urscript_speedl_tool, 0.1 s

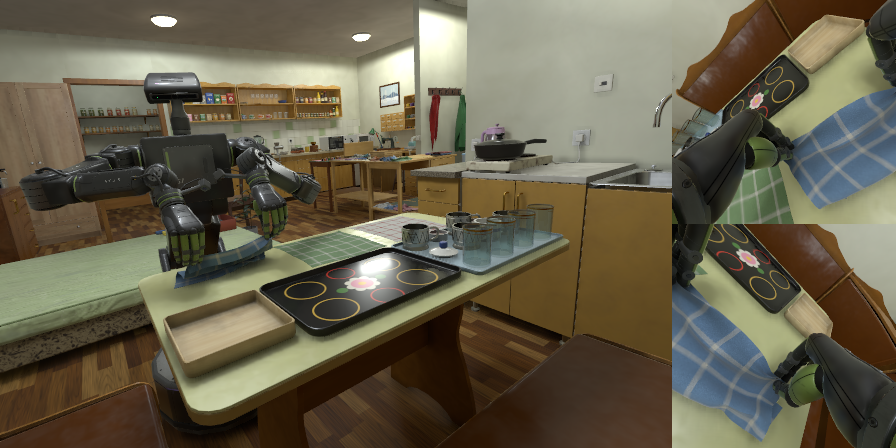R -363 262 824, 0 100 -1, 70 -1 -72, 0, tips 15 32 124, 21 47 124, 5 47 126, -13 47 121, -27 49 109. L -206 242 944, 0 100 1, -56 -1 83, 0, tips 15 -44 125, 23 -53 127, 3 -48 126, -12 -46 122, -28 -49 110. Base. Camera 328, -2 23 97, 100 7 0

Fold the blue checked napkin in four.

speedl(in_tool([-0.002, 0.000, -0.010, 0.00, 0.00, 0.00]), a=5) # right
rq_move(255) # right
set_thumb([0.000, 0.000, 0.000]) # right
set_index([0.000, 0.000, 0.000]) # right
set_middle([0.000, 0.000, 0.000]) # right
set_ring([0.000, 0.000, 0.000]) # right
set_little([0.000, 0.000, 0.000]) # right
speedl(in_tool([0.005, 0.000, -0.011, -0.01, 0.00, 0.04]), a=5) # left
rq_move(255) # left
set_thumb([0.000, 0.000, 0.000]) # left
set_index([0.000, 0.000, 0.000]) # left
set_middle([0.000, 0.000, 0.000]) # left
set_ring([0.000, 0.000, 0.000]) # left
set_little([0.000, 0.000, 0.000]) # left
set_base([0.000, 0.000, 0.00])
